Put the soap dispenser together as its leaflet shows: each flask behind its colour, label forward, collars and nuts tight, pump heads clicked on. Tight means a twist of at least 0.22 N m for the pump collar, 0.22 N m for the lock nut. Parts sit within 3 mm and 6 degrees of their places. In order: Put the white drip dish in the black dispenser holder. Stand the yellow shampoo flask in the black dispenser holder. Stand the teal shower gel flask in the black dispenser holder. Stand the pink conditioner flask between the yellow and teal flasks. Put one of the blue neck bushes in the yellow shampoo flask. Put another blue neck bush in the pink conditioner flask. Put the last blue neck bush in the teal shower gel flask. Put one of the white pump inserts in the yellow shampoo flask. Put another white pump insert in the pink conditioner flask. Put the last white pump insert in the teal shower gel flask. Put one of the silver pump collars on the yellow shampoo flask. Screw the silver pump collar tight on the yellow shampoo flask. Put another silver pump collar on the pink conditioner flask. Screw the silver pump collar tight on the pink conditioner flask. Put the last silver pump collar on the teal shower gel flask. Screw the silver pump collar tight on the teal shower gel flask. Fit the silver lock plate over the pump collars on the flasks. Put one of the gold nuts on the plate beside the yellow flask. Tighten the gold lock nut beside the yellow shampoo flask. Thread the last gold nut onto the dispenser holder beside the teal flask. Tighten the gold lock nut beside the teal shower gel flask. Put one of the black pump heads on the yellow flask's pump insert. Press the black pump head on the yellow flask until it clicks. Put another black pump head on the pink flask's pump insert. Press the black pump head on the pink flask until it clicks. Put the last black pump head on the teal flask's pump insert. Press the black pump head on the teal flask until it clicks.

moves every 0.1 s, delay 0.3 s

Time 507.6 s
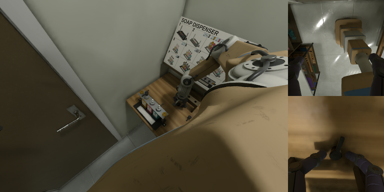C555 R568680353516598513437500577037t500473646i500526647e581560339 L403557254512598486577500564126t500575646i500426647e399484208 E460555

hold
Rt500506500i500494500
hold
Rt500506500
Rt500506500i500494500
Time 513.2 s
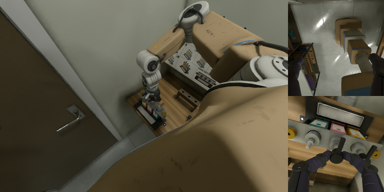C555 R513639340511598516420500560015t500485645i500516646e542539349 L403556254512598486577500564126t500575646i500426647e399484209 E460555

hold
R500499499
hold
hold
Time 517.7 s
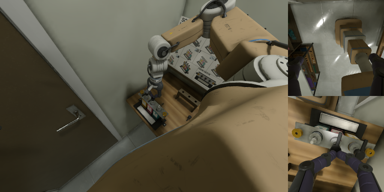C555 R513633340500600500420499560000t500494646i500508647e558535349 L403556254512598486577500564126t500575646i500426647e399484208 E460555

R501507498t500510495i500485493
R501508498t500517491i500475486
R501508499t500521488i500470482
R500506499t500520489
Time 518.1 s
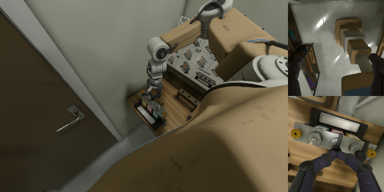C555 R513634340501600500420500559000t500495645i500507646e557536349 L403556254512598486577500564126t500575646i500426647e399484209 E460555

Ri500471483
hold
R501501499
R501496499
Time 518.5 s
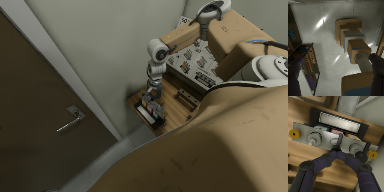C555 R513636340501600501420500559000t500496644i500506645e556537350 L403556254512598486577500564126t500575646i500426647e399484209 E460555

R501491499
R501487498
R501490497
hold
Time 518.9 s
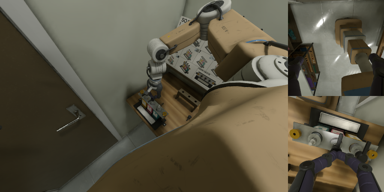C555 R513635340501600500420500559000t500496645i500506646e557536349 L403556254512598486577500564126t500575646i500426647e399484209 E460555

hold
hold
R506495498i500472483
R515492498t500509494i500482490
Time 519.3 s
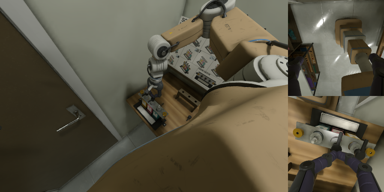C555 R513632340500600500420500560000t500496645i500506646e558535349 L403556254512598486577500564126t500575646i500426647e399484208 E460555

R529497496500496500500t500490499i500504498
R540506495500492500500t500477501i500520501e536502493
R545512495500490500500t500478501i500522502e540507490
R545515494500490500500e545514485
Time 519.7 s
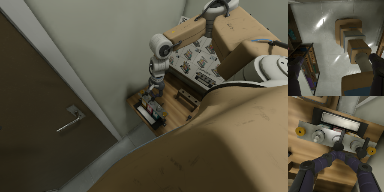C555 R518630340500600500419500559000t500495645i500506646e565534348 L403556254512598486577500564126t500575646i500426647e400484208 E460555

R546518493500489500500i500508501e544515481
R544519493500489500500e541513478
R544520492500489499500e538513476
R544521492500489499500t500501501e534508476
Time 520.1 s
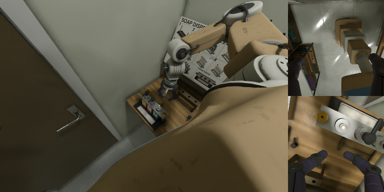C555 R537637338500600500411500546037t500473646i500526647e584539341 L403556254512598486577500564126t500575646i500426647e399484208 E460555

R543523491500489500500
R541524490501489500500t500501500i500499499
R540525490501489500500i500499500
R538527489500489500500
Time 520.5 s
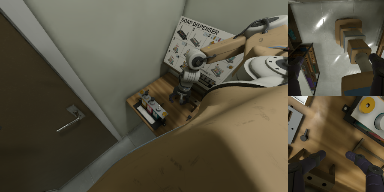C555 R554645335501600499406501533038t500472646i500527647e596543333 L403556254512598486577500564126t500575646i500426647e399484208 E460555

R535529487500489501500
R532530486500489501500
R525525488501491500500
R515518490501494500500e495508503
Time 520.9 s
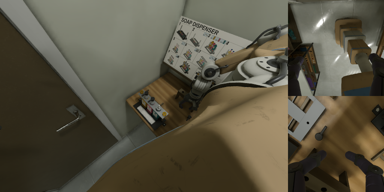C555 R573659331501600499401501515037t500473646i500526647e604543325 L403556254512598486577500564126t500575646i500426647e399484209 E460555

R507510493500496500500e497506501
hold
hold
hold
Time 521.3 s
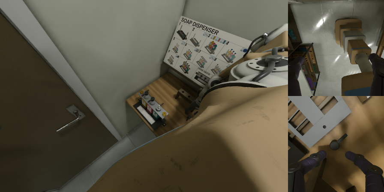C555 R582669326501600499400501503036t500473646i500526647e603546327 L403556254512598486577500564126t500575646i500426647e399483209 E460555

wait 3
R499499499
hold
R499498498
hold
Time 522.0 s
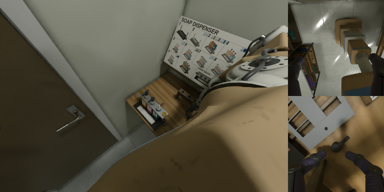C555 R582670326500600499400500502036t500473646i500526647e603547327 L403556254512598486577500564126t500575646i500426647e399484209 E460555

hold
R501507499501501501500
R501516499
R501517499e491515505
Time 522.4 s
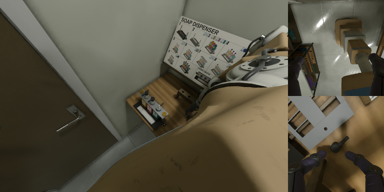C555 R582670326501600499400501502036t500473646i500526647e603547327 L403556254512598486577500564126t500575646i500426647e399484209 E460555

R500515498
R500512498501500500500
R500510499
R500505499
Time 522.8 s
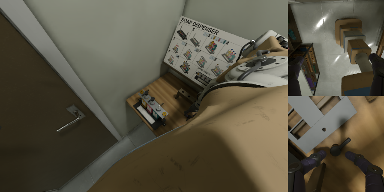C555 R582675327500600500400500503036t500473646i500526647e600551329 L403556254512598486577500564126t500575646i500426647e399484209 E460555

hold
hold
hold
hold
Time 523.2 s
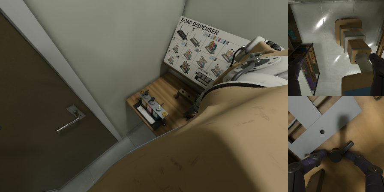C555 R582680326500600501400500503036t500473646i500526647e597555330 L403556254512598486577500564126t500575646i500426647e399484209 E460555

R501498499
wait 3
Rt500504500i500494500
hold
Rt500504500
Rt500504500i500494499
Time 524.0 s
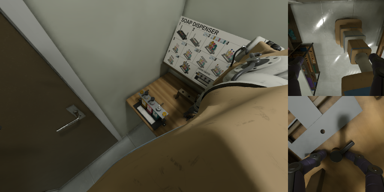C555 R583680326500600501400500503036t500473646i500526647e597555330 L403556254512598486577500564126t500575646i500426647e399484209 E460555

Rt500504501i500494500
Rt500504500
Rt500505500i500495500
Rt500503499i500496499
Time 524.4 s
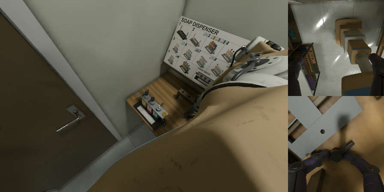C555 R583680326500600501400500503022t500479646i500518647e597555330 L403556254512598486577500564126t500575646i500426647e399484209 E460555

Rt500509497i500487495
Rt500514494i500479490
R500493499t500515494i500477489
R500484498t500516494
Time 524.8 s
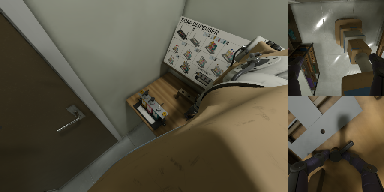C555 R583680326500600501400500503019t500481646i500517647e597555330 L403556254512598486577500564126t500575646i500426647e399484209 E460555

R496478499t500515494i500478490
R490474500500501500500
R480470502
R470466502499501500500
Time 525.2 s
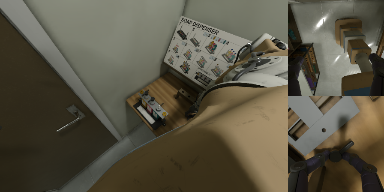C555 R582676326500600501400500503016t500482646i500515646e599553329 L403556254512598486577500564126t500575646i500426647e399484209 E460555

R463465502499502500500
R461465502
R459466501500501499500
R458468500500502499500
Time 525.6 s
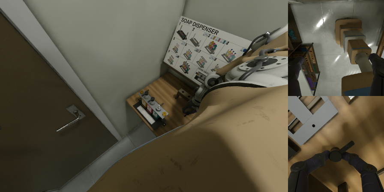C555 R572663328499600500400499505016t500483646i500515646e603546327 L403556254512598486577500564126t500575646i500426647e399484209 E460555

R457468501
R456469501499502500500
R456470501
R455472500e455502526
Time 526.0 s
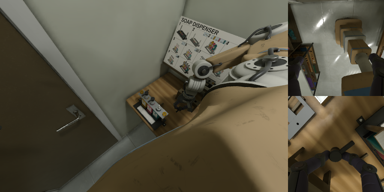C555 R552647329499600501400499507016t500483646i500515646e597546332 L403556254512598486577500564126t500575646i500426647e399484209 E460555

R455476498500501499500e449495527
R456481497e447489524
R466489497t500512495i500482492e457488516
R477499497t500508498i500488496e470491510
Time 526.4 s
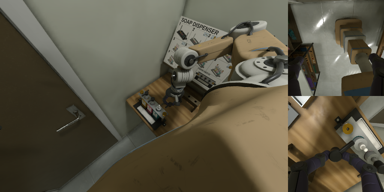C555 R535637330499600500400499509016t500483646i500515646e586547340 L403556254511598486577500564126t500575646i500426647e399484209 E460555

R488503497t500506498i500490497e483496505
R496501497
hold
hold
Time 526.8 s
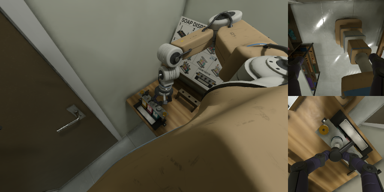C555 R523634329500600500400500509016t500482646i500515646e568543347 L403556254512598486577500564126t500575646i500426647e400484208 E460555

hold
R500500499t500510496i500485494
R500502499501499500500i500484493
R500503499t500511496
R500503500501498500500i500484493
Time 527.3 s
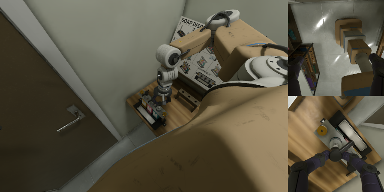C555 R522635329500600500400500509017t500482646i500515647e566543348 L403556254512598486577500564126t500575646i500426647e399484208 E460555

R500503499
R500503499501499500500
R500503499
R500504498
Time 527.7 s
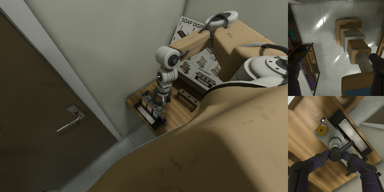C555 R522636329500600501400500507016t500483646i500515646e565544348 L403556254512598486577500564126t500575646i500426647e399484208 E460555

R500504498
R500504498
R501503498t500513495i500481492
Rt500515494i500478491
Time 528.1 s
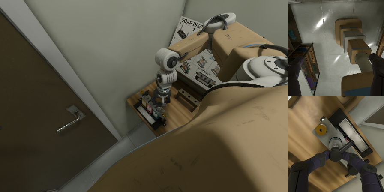C555 R522639329500600502400500507015t500483646i500514646e565545348 L403556254512598486577500564126t500575646i500426647e399484208 E460555

Rt500518492i500475488
Rt500520491i500472486
Rt500522490i500469484
R500498499i500468483
